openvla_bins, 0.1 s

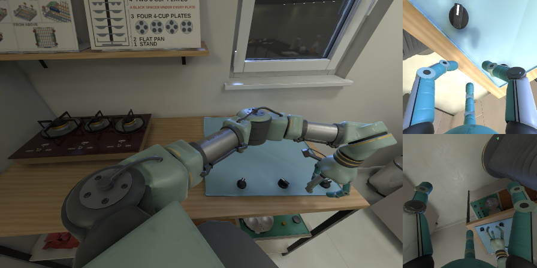R 452 276 68, 0 76 64, -64 -50 59, 142, tips 0 -82 147, 71 41 147, -71 41 147. L 419 191 526, 0 76 65, 23 -63 74, 53, tips 0 34 147, 29 -17 147, -30 -17 146. Base. Head 50 40. Camera 558, 0 -76 -64

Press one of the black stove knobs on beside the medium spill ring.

128 128 128 128 128 128 255 128 128 128 128 128 128 128 128 128 128 128 128 128 128 128 95 128 128 128 128 128 128 128 128 128 144 116 132 128 128
